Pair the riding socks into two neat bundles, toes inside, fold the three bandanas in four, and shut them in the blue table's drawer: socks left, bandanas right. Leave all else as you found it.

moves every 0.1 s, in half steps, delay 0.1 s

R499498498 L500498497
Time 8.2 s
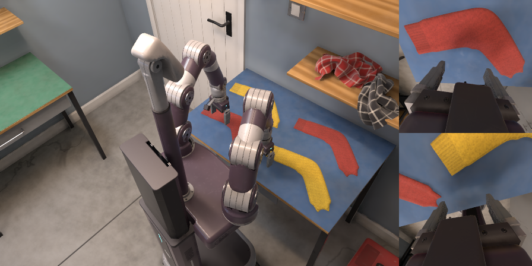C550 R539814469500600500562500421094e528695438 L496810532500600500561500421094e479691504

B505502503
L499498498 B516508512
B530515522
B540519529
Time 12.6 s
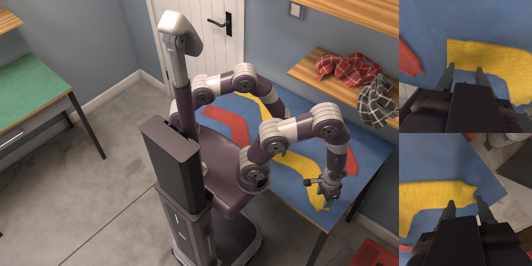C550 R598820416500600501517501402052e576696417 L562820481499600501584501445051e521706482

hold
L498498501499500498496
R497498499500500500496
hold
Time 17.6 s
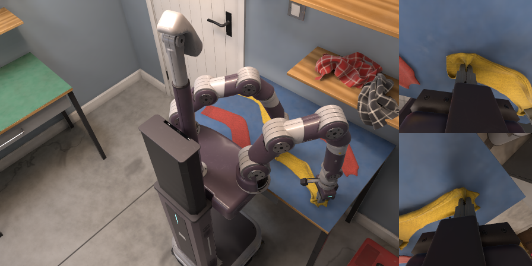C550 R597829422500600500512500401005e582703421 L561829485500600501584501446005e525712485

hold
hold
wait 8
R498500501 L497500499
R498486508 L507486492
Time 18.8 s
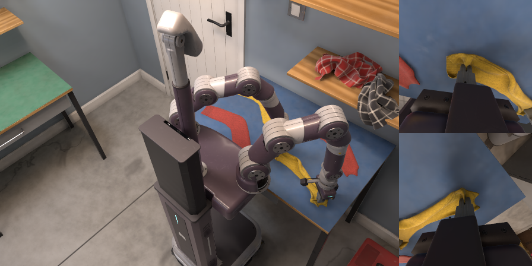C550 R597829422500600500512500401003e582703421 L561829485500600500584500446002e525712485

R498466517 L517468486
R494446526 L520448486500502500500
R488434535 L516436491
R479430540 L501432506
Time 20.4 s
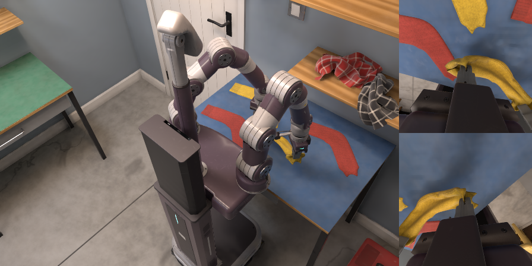C550 R572799462504600499512499401003e545680440 L542798516502600502583499445002e499687501

R452496574503500498500 L452496574
R452498574503500498500 L453496575503500498500
R454498573501500497500 L453498575506500499500
R455498574501500497500 L456498576506500499500
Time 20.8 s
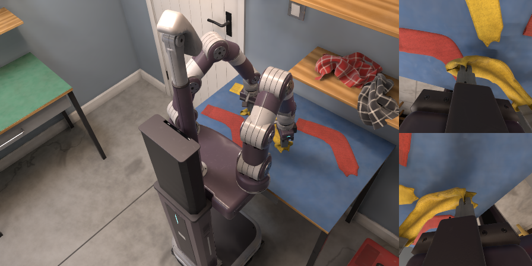C550 R562798478507600500511499401003e540681448 L532798532504600504583499445002e493685508

R460498574 L461498576506500499500
R463498572503498498500 L464498574
R465498571502498496500 L467498575505500497500
R470498573502500496500 L470498575505500497500
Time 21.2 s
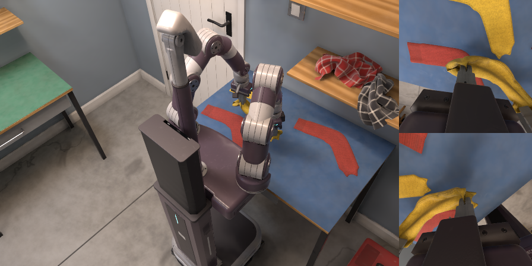C550 R554798494510599500512499401003e536684456 L523797548505600507583500445002e488686515

R473500578501500495500 L473498578508498498500
R478500582501500495500 L479498584508500498500
R483500586503500494500 L482500589507500496500
R489498589503500494500 L489500592509500495500
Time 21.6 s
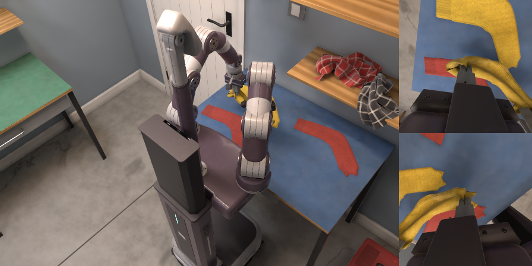C550 R548798511514599501512499401003e532690466 L518797566507599511583500445002e486689524

R497500587502500492500 L498498589510500497500
R511500579502500492500 L510498582510500497500
R524498569503498494500 L523500572509500495500
R538500561503498494500 L537500564507500496500
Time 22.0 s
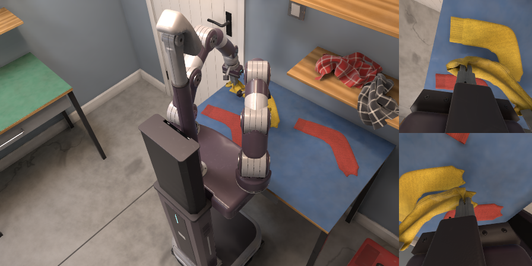C550 R549798529519598501511499401003e532698476 L518797584510598516583500445002e487695532

R546502556502500492500 L545502557507500496500
R551504552 L550502554507500496500
R548504546501500495500 L549504548507500496500
R539502535501500495500 L538502538
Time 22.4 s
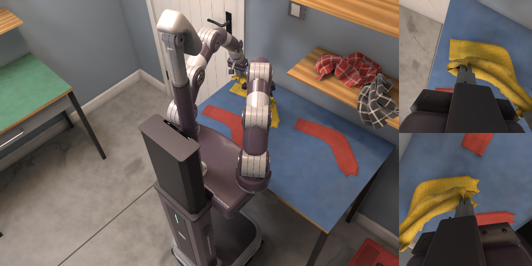C550 R559798542523597502511499401003e536706484 L528798597512597519584500445002e492702538

R527500523 L526500524505500497500
R515500510502498496500 L513500511
hold
L501498497
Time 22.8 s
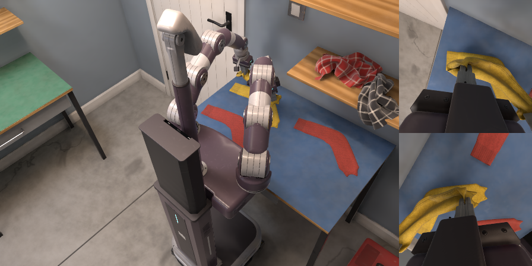C550 R563799547526597503512499401003e537709485 L532798602513597522584501445002e493705540

hold
hold
hold
R502498496 L501498497
L501498495
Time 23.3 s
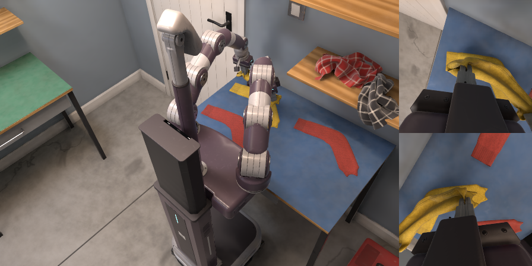C550 R564799547526596503512500401003e538709485 L533798602514597522584501445002e494705540

hold
R500498496
hold
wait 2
R506506503 L507506500
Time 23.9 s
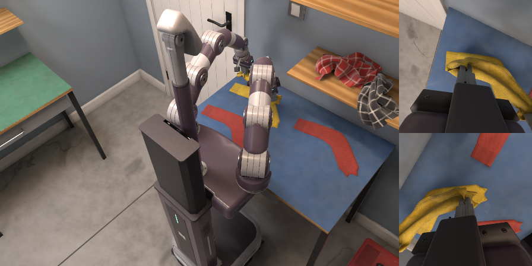C550 R564799546526596503512500401003e538709485 L533799602514597522584501445002e494705540

R513514506 L515514505501500497500
R518524511501500497500 L521524509
R520530511 L520530507503500498500
R517534509501500497500 L517532506505500497500
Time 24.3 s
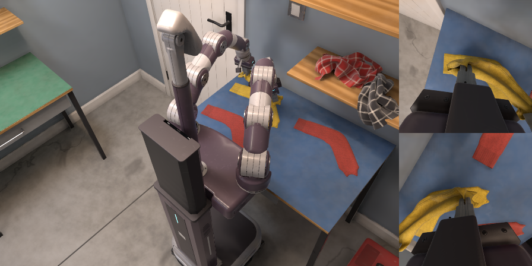C550 R567803549527596503512499401003e539715488 L536803604514596522584500445002e496710542

R511534507502500496500 L513534502
R504534502 L506536499
R499536498 L500536496501498497500
R495538496 L498538492
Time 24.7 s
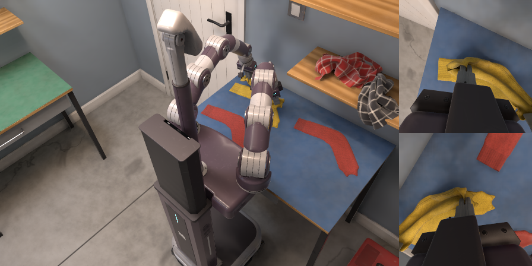C550 R569811550529596503512500401003e540720490 L538811605516596524584500445002e498716544

R492538493 L494536490502500499500
R487536489 L488534486
R483532487499500503500 L484532484498500501500
R480526486500500504500 L480526486497500502500
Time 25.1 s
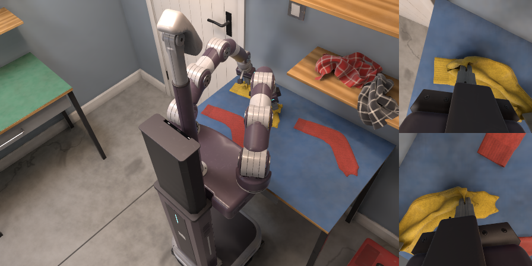C550 R566820549528596503512500401003e539724492 L537820603516596524584500445002e499719545

R479522484500500504500 L478522485497500502500
R482514485 L480514486
R486508487 L487506489499500503500
R493502492499500503500 L494502494
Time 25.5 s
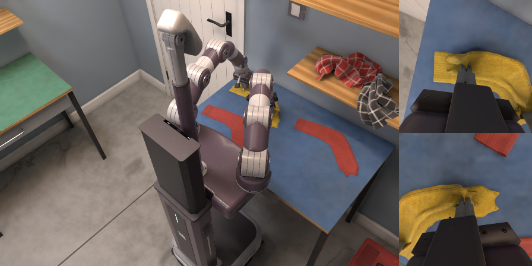C550 R562824547526596503512500401003e538724492 L532824600515596522584499445002e498720545

L498500497
hold
hold
R494502497 L496500493
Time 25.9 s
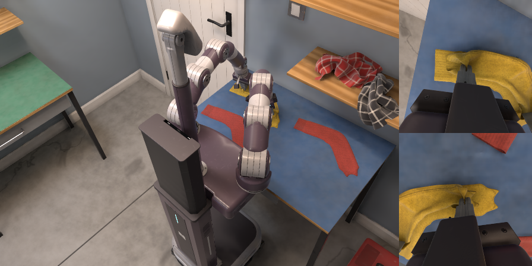C550 R562825546525597503512500401003e538724492 L532825600514597522584500445002e498720545

R491504496 L493502488
R488506495 L491502484
R487506494502500499514 L489502485500500500514
R491504492502500499507 L491502492500500500507
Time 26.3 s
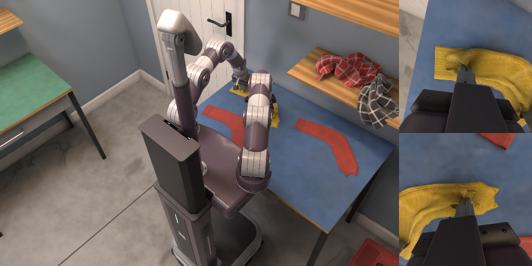C550 R560826546525597503512500401003e537725492 L531826598514597522584500445002e497719545

R497500490500500500505 L492500498
R501500490 L494498501500500500505
R501498490500500500515 L492498502500500500515
R501498490 L492496502
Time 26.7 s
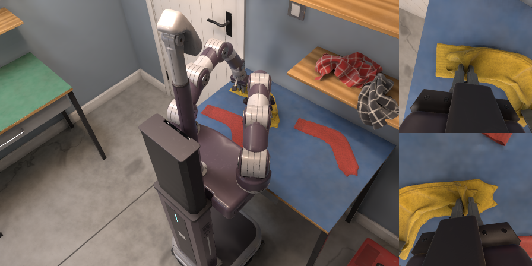C550 R559827544525597503512500401024e537724491 L529826598514597522584500445024e496719545

R501498490500500500507 L492496502500500500507
R500498488 L494498501
R500498488500500500508 L494498501500500500508
R501498490 L495498503
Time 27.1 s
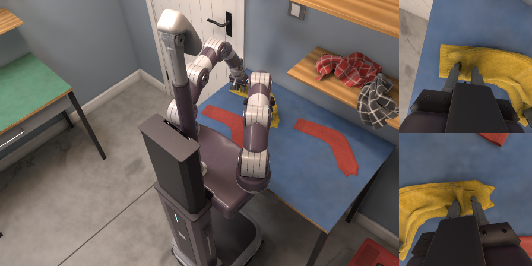C550 R559827542526597503512500401039e537723491 L527826599514597521584500445039e495719546

R501498490500500500507 L493498504500500500507
R501498490 L492498502
R500496488 L494496501
R498490489 L493490500
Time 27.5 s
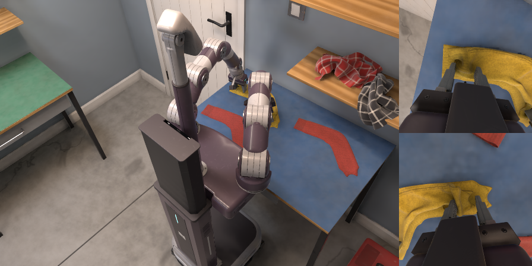C550 R560827541526597503512500401046e537722490 L526826600514597521584499445046e494719546

R498484492 L494482497
R495480491 L494478494
R495476491500500500505 L493476492500500500505
R496476493 L495476491
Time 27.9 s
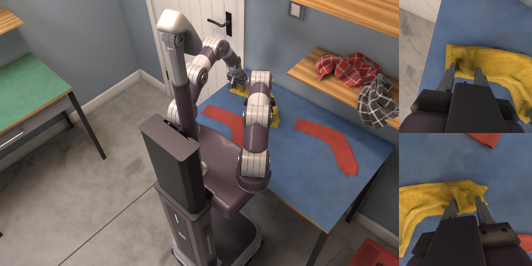C550 R559823539526597503512500401047e536718488 L524823599514597521584500445049e493715545

R496480493500500500497 L496476493500500500497
R497484495 L497484495
R497488495 L498488497
hold
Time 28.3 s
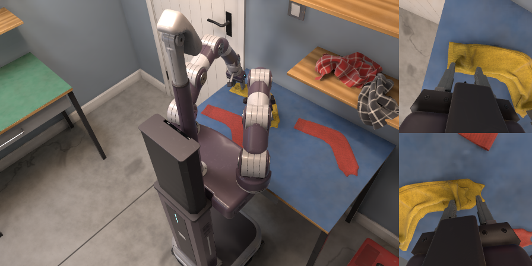C550 R558820538526597503512500401048e536715487 L524819598515597521584499445048e492712544

hold
hold
R496492477 L501494486499504503500
R490484455499500503500 L501488474498508504500
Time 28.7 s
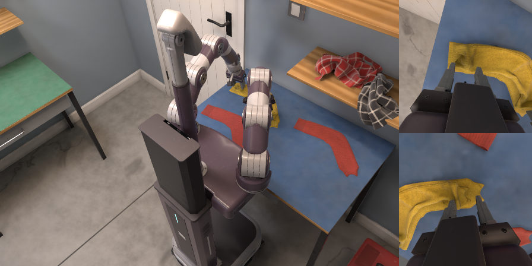C550 R558819537526597503512500401048e536714486 L524819598514597521583500444048e492712544

R487478434500500504500 L506484462496512505500
R488476419500500504503 L508484454494514506500
R492476414 L510484450492516507500
R499478418498500504495 L515486450492518507500
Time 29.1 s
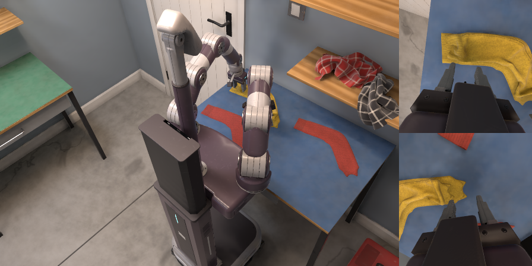C550 R555814521523597504512501401051e535703477 L525815588512598515577501436048e494708540

R510482425499500505500 L519490450494518506500
R520488431498500504500 L521494449494518506500
R530492432 L527498447494520506500
R535492433 L534498443496522505500
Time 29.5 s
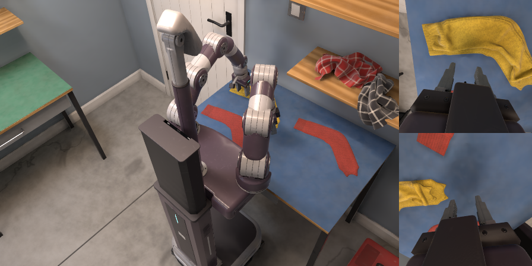C550 R559811506521598503513500401046e538696469 L530814578509599510567501426048e497706535

R540492433 L541498439496522505500
R543494434500502500503 L545500437498524504500
R546494432 L548500435498524504500
R548494431500500500495 L549500433496524505503
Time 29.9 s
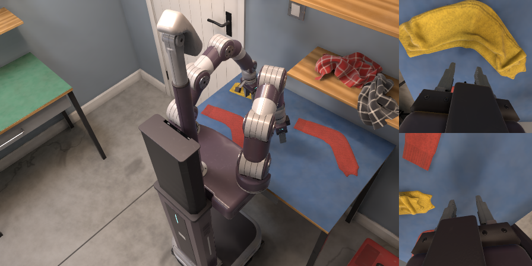C550 R569810492520598503512501401049e544692460 L540815565507600506553502415048e504705529

R550494430 L551500432496524505500
R552494431 L550502434498524504500
R555496431e537492472 L547502438498522504496e518508483
R556496433 L545500442496522505500
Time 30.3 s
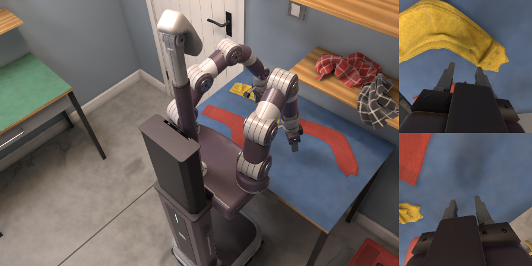C550 R579810479520598504512501401044e549690454 L550815552504600504539502408051e509706523

R557496435 L538500446496524505500
R557498435497500499503 L529502451498524504500
R557498439 L520502458498522504500
R557498442498502497494 L515504466497518502500
